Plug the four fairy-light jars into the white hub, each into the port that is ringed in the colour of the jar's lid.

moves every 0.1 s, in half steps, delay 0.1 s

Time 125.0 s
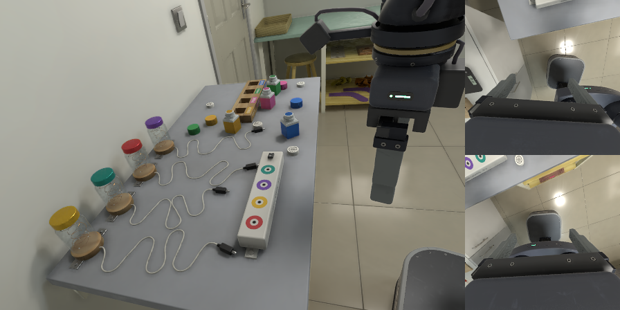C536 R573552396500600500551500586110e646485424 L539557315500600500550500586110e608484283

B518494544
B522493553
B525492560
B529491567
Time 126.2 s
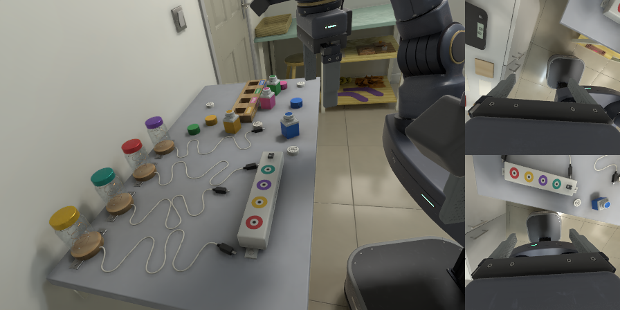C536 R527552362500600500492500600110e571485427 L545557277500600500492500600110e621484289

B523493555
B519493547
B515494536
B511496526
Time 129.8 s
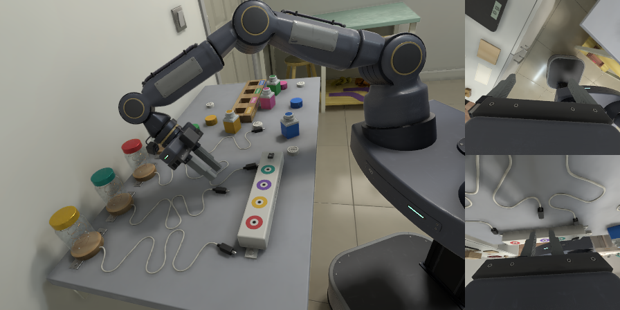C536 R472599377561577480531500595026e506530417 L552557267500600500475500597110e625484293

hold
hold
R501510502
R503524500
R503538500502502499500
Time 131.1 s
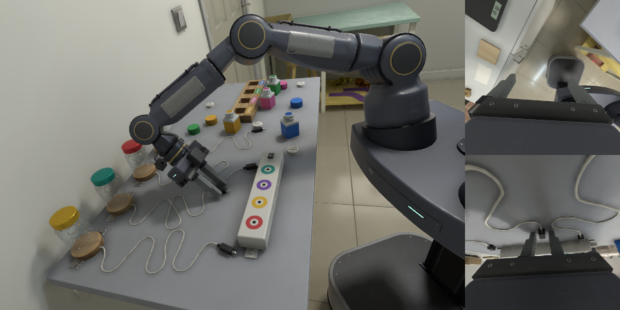C536 R473613377561577479533500595026e504537416 L552557267500600500475500597110e625484293

hold
R503498500
hold
hold
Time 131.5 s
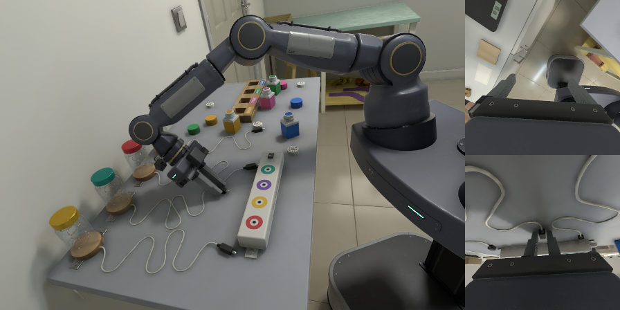C536 R473612377561576479532499595012e504537416 L552557267500600500475500597110e625484293

hold
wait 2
R501494502502500506500
R503488500506502513500
R506480500509502524500
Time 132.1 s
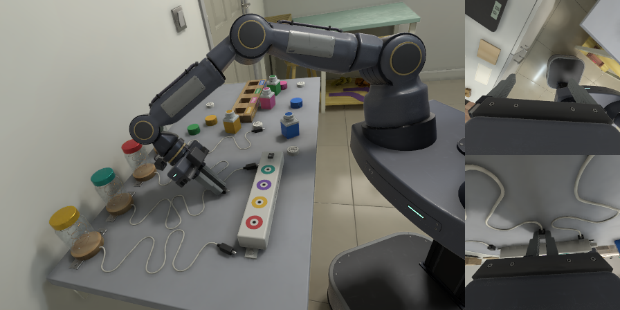C536 R473611377557580481533499594012e505533416 L552557267500600500475500597110e625484293

R508472501513502531500
R514466504515504534500e544416512
R519466505515504534500
R524468504517504536500
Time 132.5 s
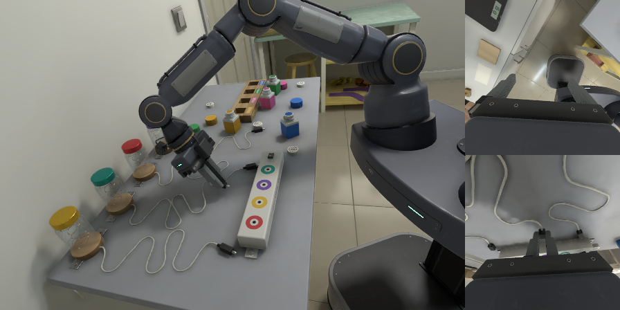C536 R475606377539591488535498593012e515515419 L552557267500600500475500597110e624484293

R528472505518504534500
R532476504517504536500
R534478506515504534500
R534480506515504534500
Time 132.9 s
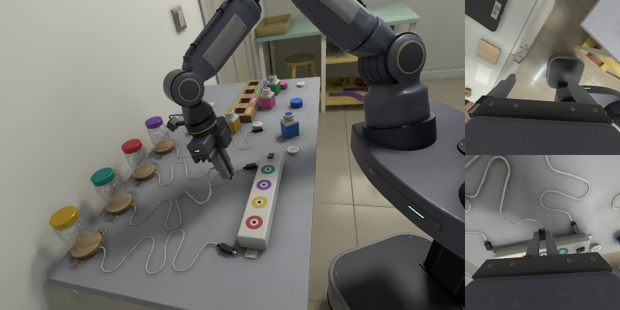C536 R481601378512599499539496592012e529499418 L552557267500600500475500597110e624484293

R534482506515504534500
R536484506518504534500
R538484508518504534500
R538486505517504536500
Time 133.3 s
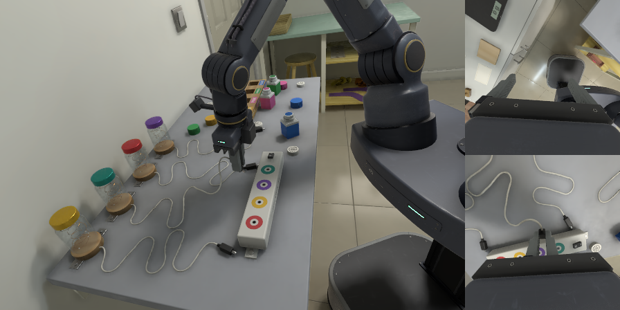C536 R488597379487598511543496590012e542490415 L552557267500600500475500597110e624484293

R539488506515504534500
R538490508515504534500
R538492508517504536500
R538496508518506534500
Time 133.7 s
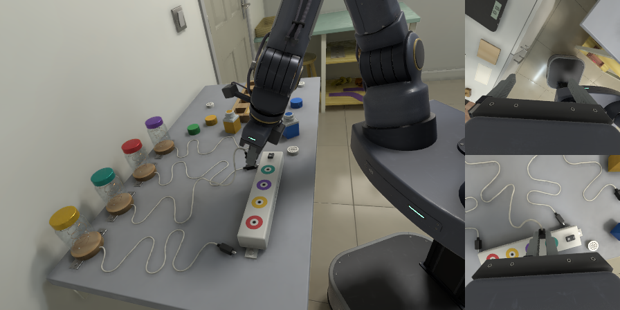C536 R496595381462589523546497589012e553485408 L552557267500600500475500597110e624484293

R535502507517506533500
R526510507515504534500e515508430
R518516506515504534500
R510514502512504527500
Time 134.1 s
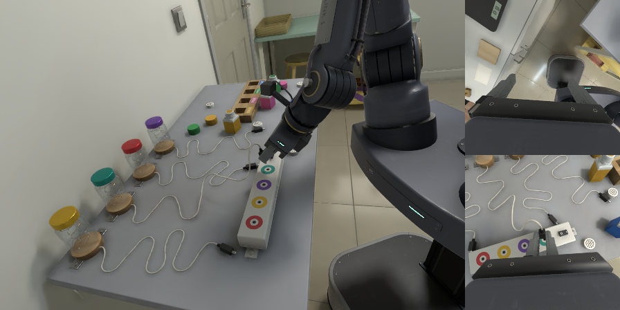C536 R503596382441573535549498587012e557486393 L552557267500600500475500597110e624484293

R504510502507502518500
L503498503
hold
hold
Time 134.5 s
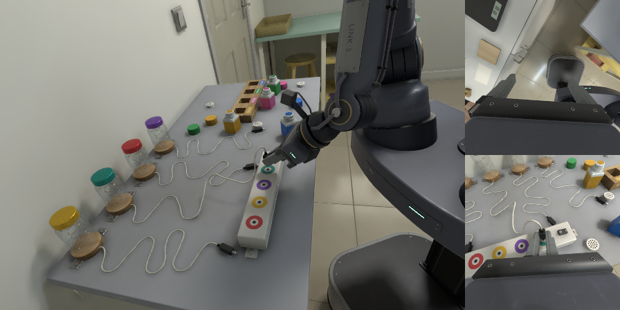C536 R503598382434564539550500586012e558488386 L552557267500600500475500597110e624484293

hold
hold
R501504502
R503508503
R503510503
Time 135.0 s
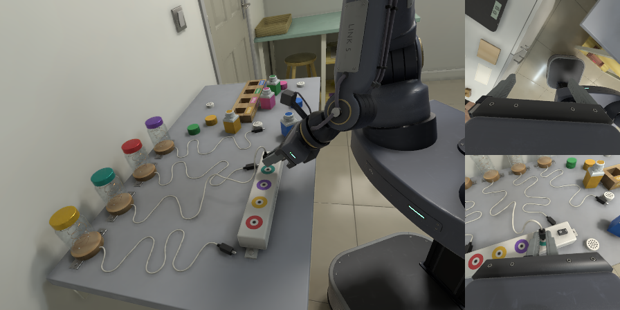C536 R503599382434565539551500586012e558489385 L552557267500600500475500597110e624484293

R504510502
R503510500
R501512502
R501514502
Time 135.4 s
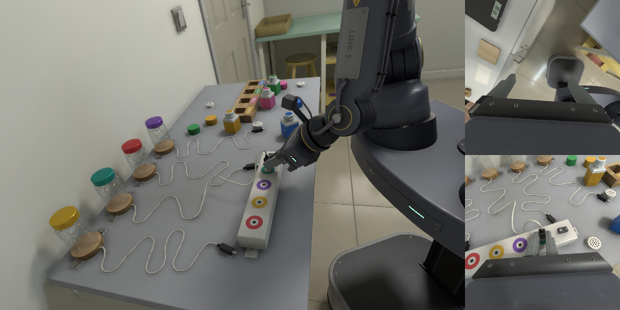C536 R503601382434564539551500586012e557490382 L552557267500600500475500597110e624484293

R501520502499500498500
R504522502
R504522502
R504520502
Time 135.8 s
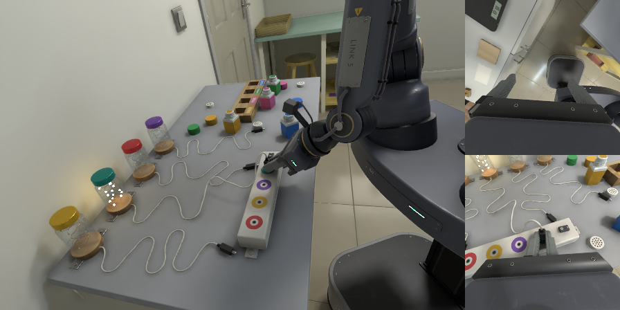C536 R503603382433563540551500586012e556492379 L552557267500600500475500597110e624484293

hold
hold
R503508503
R504500502
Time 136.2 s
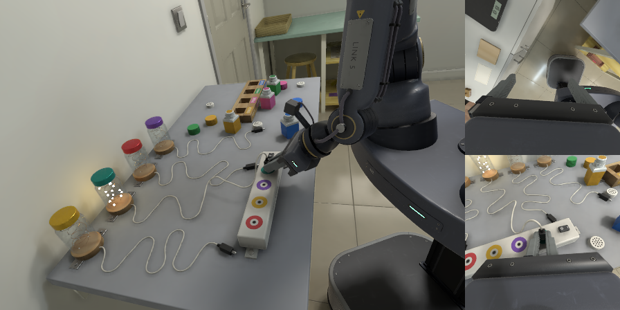C536 R503603382432562540551500586012e556492379 L552557267500600500475500597110e624484293

R504496502
hold
hold
hold
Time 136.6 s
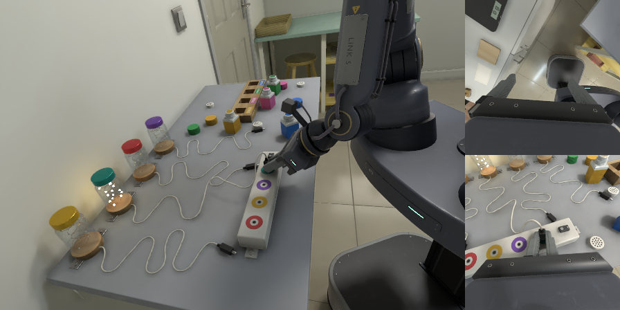C536 R503603382434565539551500586012e556491381 L552557267500600500475500597110e624484293

R504498502500500500514
hold
R503498500
hold
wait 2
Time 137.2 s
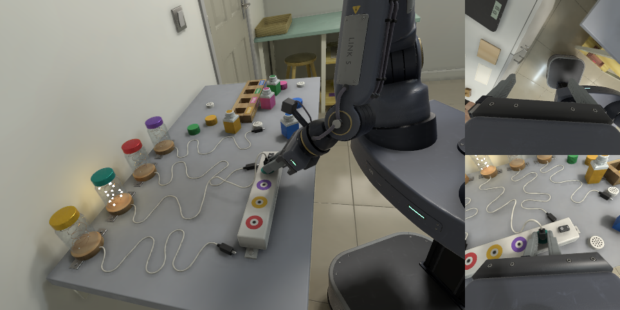C536 R503603382434565539551500586026e556491381 L552557267500600500475500597110e624484293

R506494500
R510486497499502498500
R518474490494500492500
R520466483489500483500
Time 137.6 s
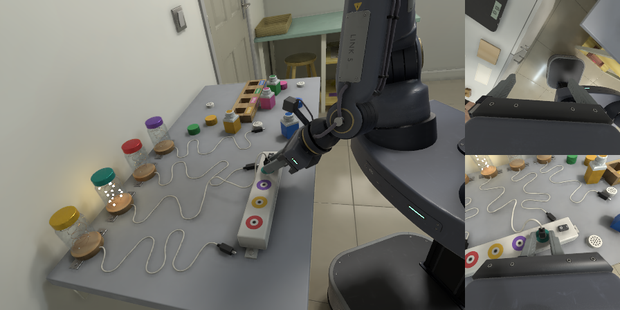C536 R505601381435566539551500586026e558488386 L552557267500600500475500597110e624484293

R512460477485500476500
R498458470483500470500
R486464465481500469500
R475472461480500467500
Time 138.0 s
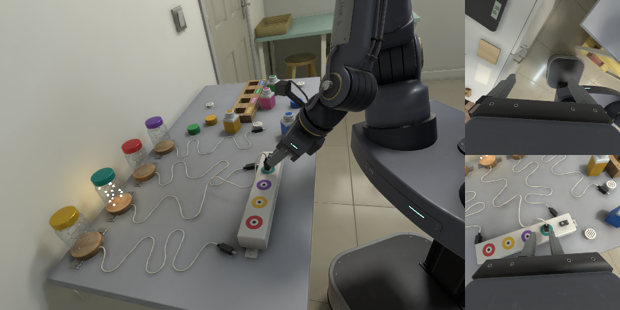C536 R506592375449581530551500586026e558484403 L552557267500600500475500597110e624484293

R471480459480500467500
R467486457480500470500
R467494457480500470500
R467498457480500467500
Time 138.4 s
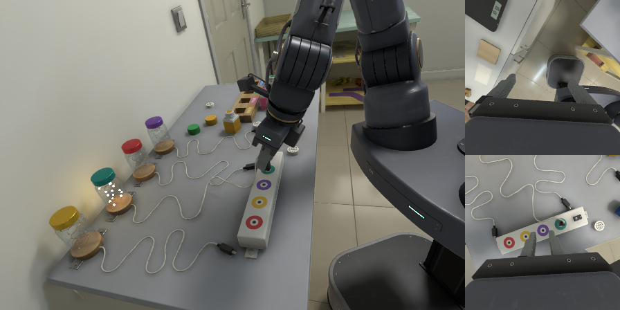C536 R499588365471594517551500586026e550486407 L552557267500600500475500597110e624484293

R468500459481500469500
R468502459480500470500
R467506457479500468500
R468508459480500470500
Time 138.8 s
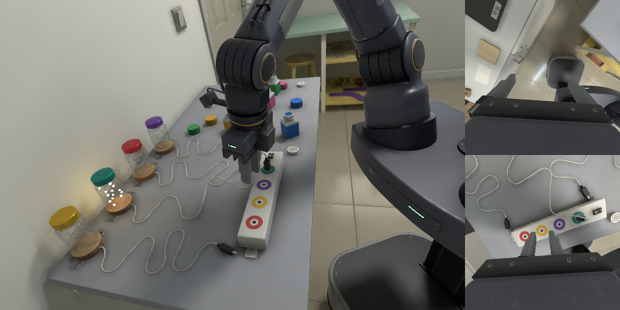C536 R491589354498600501552500586026e537494406 L552557267500600500475500597110e624484293

R470510458480500470500
R471510456481500469500
R472512458481500469500
R472516458479500468500
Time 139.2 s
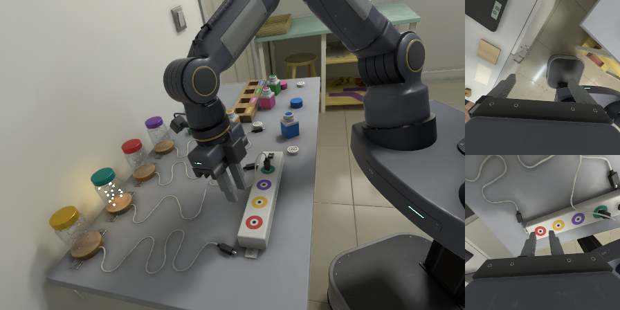C536 R485591346519597489552500586026e523506403 L552557267500600500475500597110e625484293

R474520459479500468500
R475520461480500470500
R479522466480502470500
R485520476481502471500
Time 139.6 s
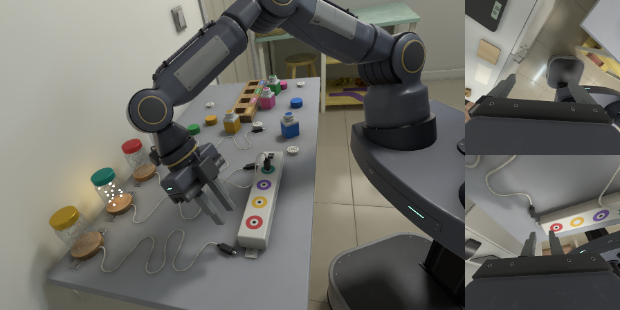C536 R479595336542587475552500586026e511524399 L552557267500600500475500597110e625484293

R493518488486500478500
R497512497490500485500
hold
R501500502499500498500
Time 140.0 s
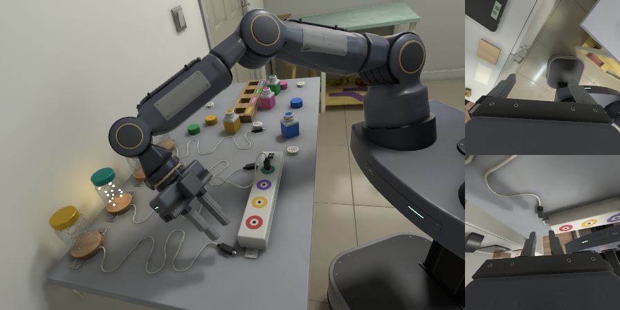C536 R477599334555577467552500585026e507534397 L552557267500600500475500597110e625484293

hold
hold
R501510502500502500500
R503524500
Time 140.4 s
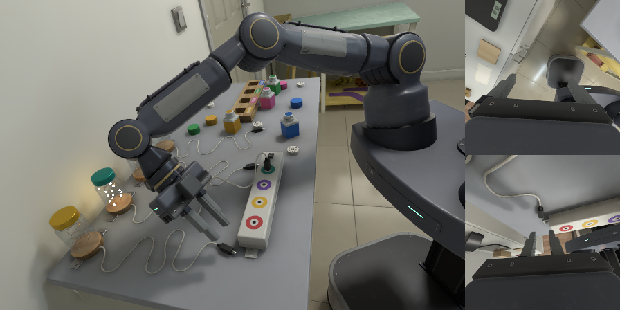C536 R477599334555577467552500585026e507534397 L552557267500600500475500597110e625484293

R503538500500502500500
R503546500500504500500
R501542502
R501536502
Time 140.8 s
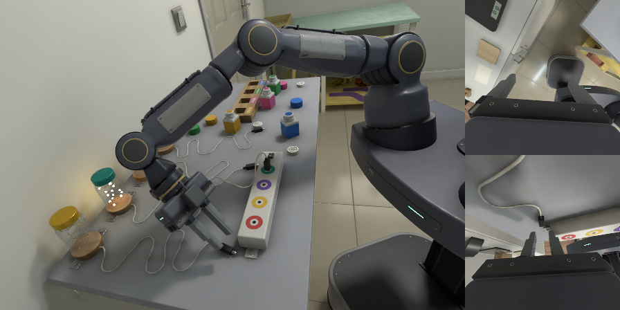C536 R477608333554576465554500584026e506538397 L552557267500600500475500597110e625484293

R501524502
R501512502
R501504502
hold
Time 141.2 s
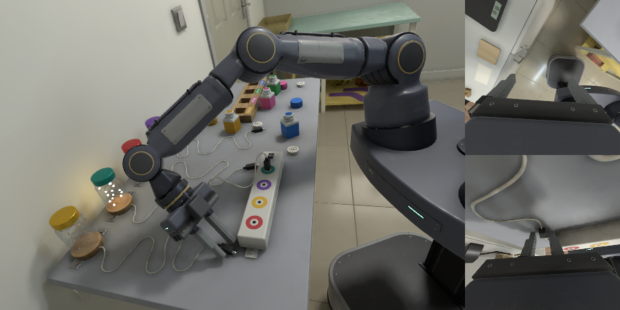C536 R477612333554576465554500584026e505540397 L552557267500600500475500597110e625484293

hold
R501498502500500500474
hold
hold
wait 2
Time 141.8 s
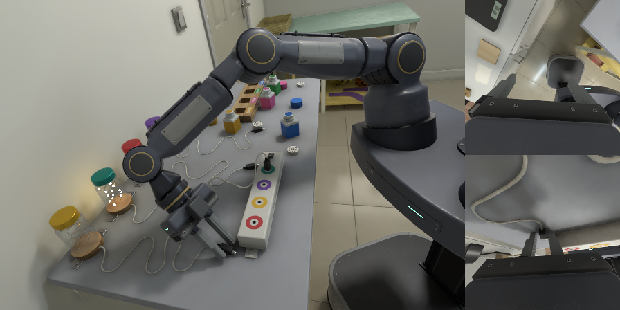C536 R477613333554576465554499584012e505540397 L552557267500600500475500597110e625484293

hold
hold
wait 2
R503494503502500506500
R503486503504498515500
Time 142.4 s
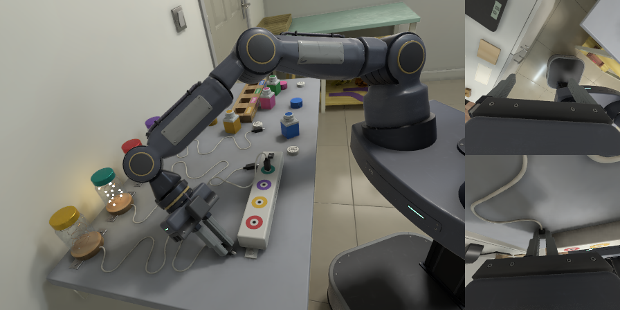C536 R477612333553578466554500584012e505539397 L552557267500600500475500597110e625484293

R503474503509496524500
R505466503514494530500
R506460508517494536500
R509458511517494536500
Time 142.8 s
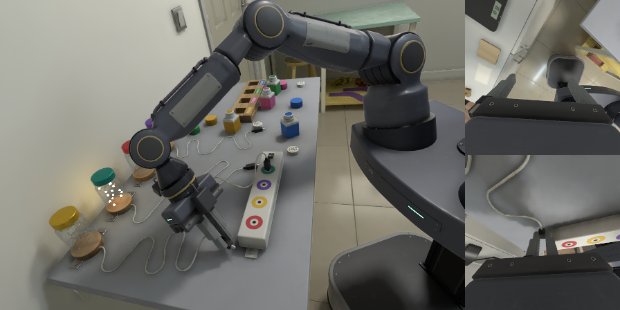C536 R478606334536590475551503586012e512524396 L552557267500600500475500597110e625484293

R512456514517494536500
R514460517515494534500e548432504
R518462519515494534500
R519466523515494534500
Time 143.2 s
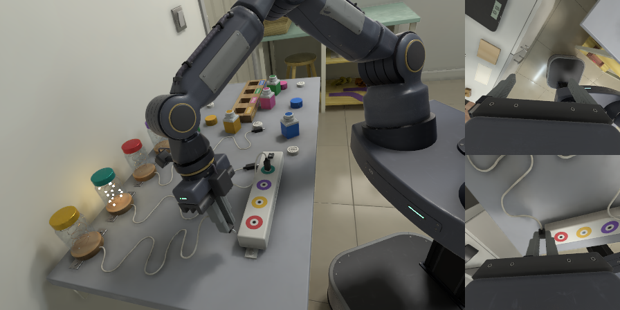C536 R481596338508599489545506589012e523508397 L552557267500600500475500597110e625484293

R522468526517494536500
R526472528515496534500
R529476531515494534500
R527478532517494536500
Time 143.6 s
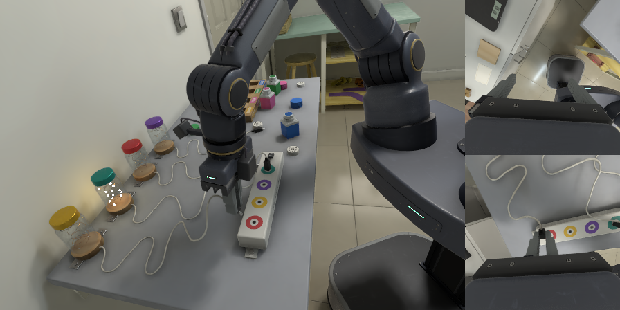C536 R486591343485599499540507592012e537495398 L552557267500600500475500597110e624484293

R528484534517494536500
R531488534515494534500
R531496534515494534500
R528506534515496534500
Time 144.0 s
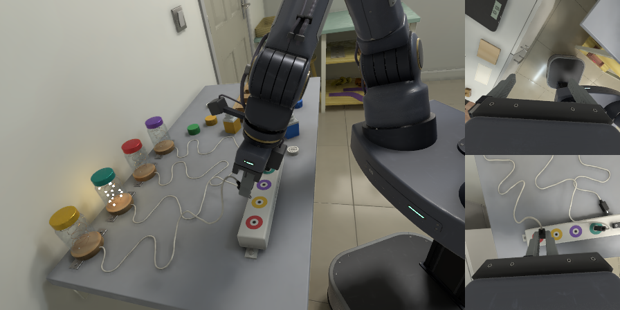C536 R492589350459591509534506594012e551488396 L552557267500600500475500597110e624484293

R524518529517496536500
R521530525517494536500
R513532515515494534500
R505528509514496532500e539526415
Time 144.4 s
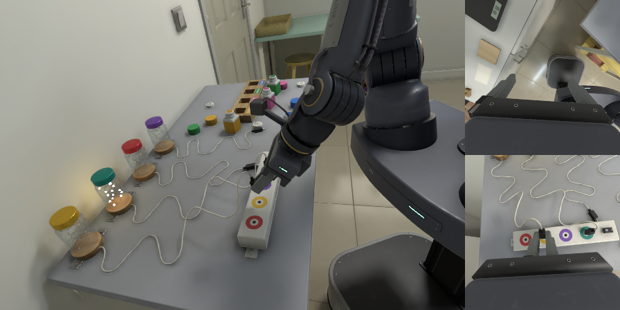C536 R496595355436575517528502596012e563488382 L552557267500600500475500597110e624484293

R501520504512496527500
R500512503507498518500
hold
R503500503501500502500
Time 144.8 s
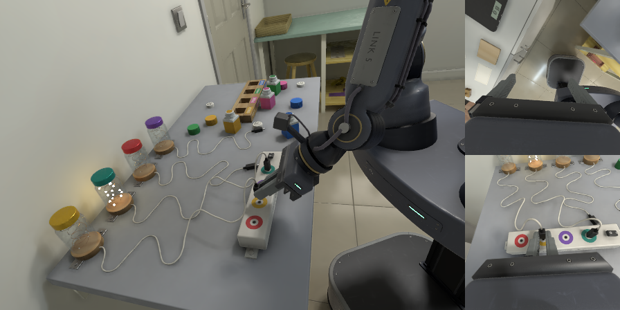C536 R496598356426565520527500596012e568493371 L552557267500600500475500597110e624484293

hold
R501498502
hold
hold
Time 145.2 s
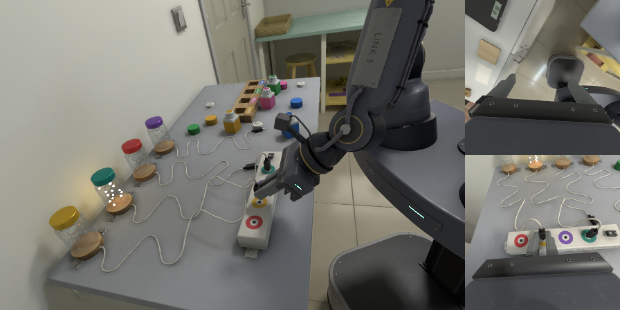C536 R496598356426565520527500596012e568493371 L552557267500600500475500597110e624484293

hold
hold
hold
R503500503
hold
R501498504
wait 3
R501504502
R501510502498500501500
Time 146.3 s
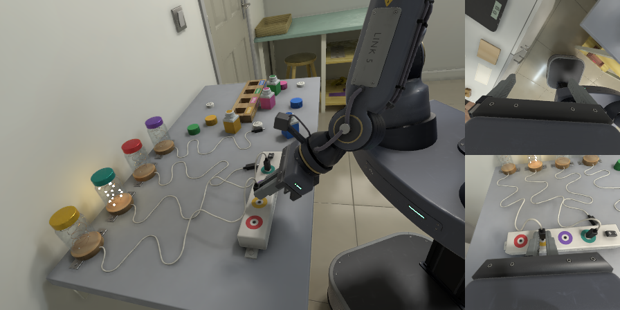C536 R496599356426565520527500596012e568493371 L552557267500600500475500597110e624484293

R501512502
R501510502
R501508502
R501510502
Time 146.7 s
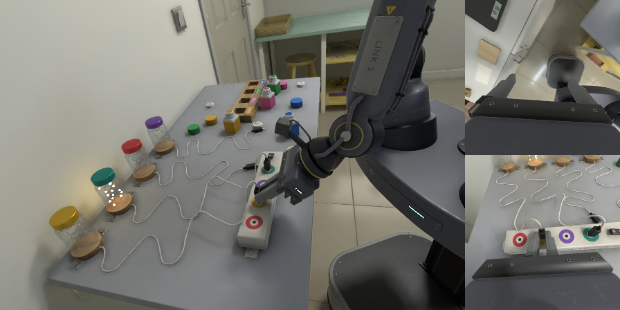C536 R496601356426564520527501596012e568494369 L552557267500600500475500597110e624484293

R503514503
R503518503
R503522503
R501526504
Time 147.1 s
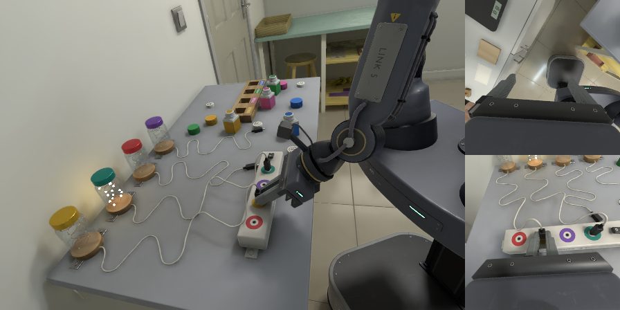C536 R496603356425563520527501596012e568496366 L552557267500600500475500597110e624484293

hold
R501520504
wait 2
R503508503
R503500503
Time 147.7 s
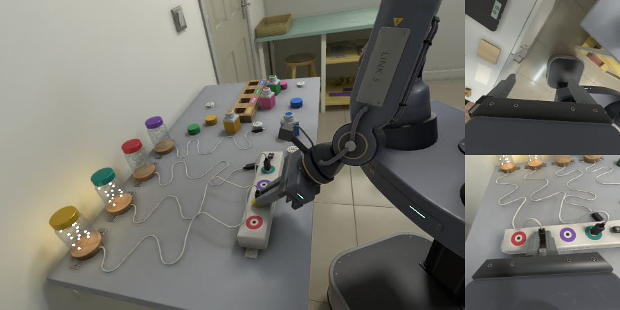C536 R496603356424562520526501596012e568496366 L552557267500600500475500597110e624484293

R503498503
hold
hold
R503498503500500500514
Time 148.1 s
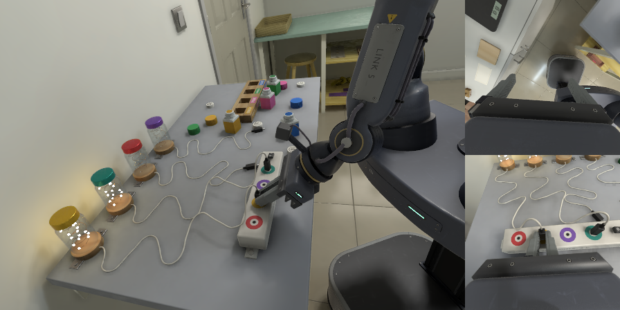C536 R496603356426564520526501596012e567496367 L552557267500600500475500597110e624484293

hold
hold
hold
hold
hold
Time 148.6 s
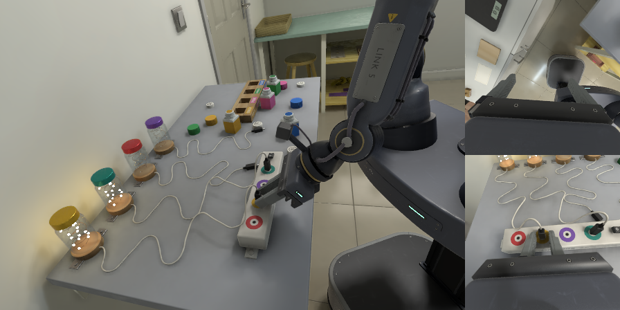C536 R496603356426564520526500596026e568496367 L552557267500600500475500597110e624484293

R506494500
R513488500500500497500
R520476499499498490500
R523466499497496481500
R521456506497494471500
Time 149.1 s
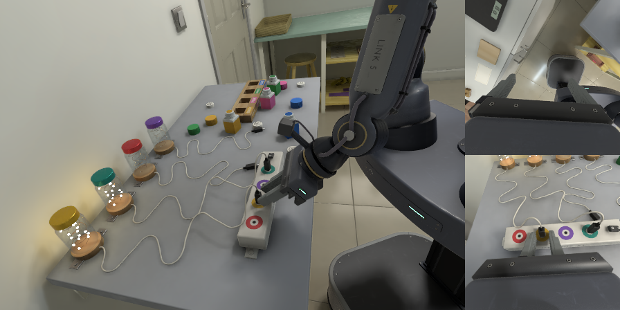C536 R499599355429568519525499597026e567490376 L552557267500600500475500597110e624484293

R514452514497492466500
R506452523498492463500
R501458533498492463500
R495466541498492463500
